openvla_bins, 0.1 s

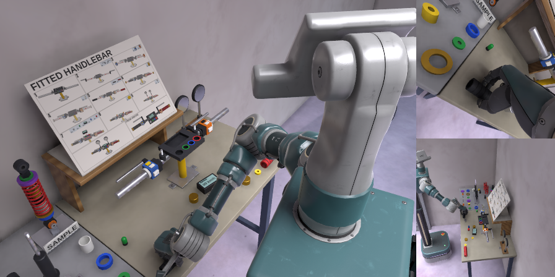R -105 357 1010, 14 68 72, -79 -36 50, 29, tips 15 24 125, 24 67 126, 6 67 126, -10 40 66, -21 39 60. Base. Camera 924, -3 -78 -62

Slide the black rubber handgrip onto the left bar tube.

128 128 128 128 128 128 31 128 131 128 128 126 128 128 126 128 128 128 128 128 128 128 128 128 128
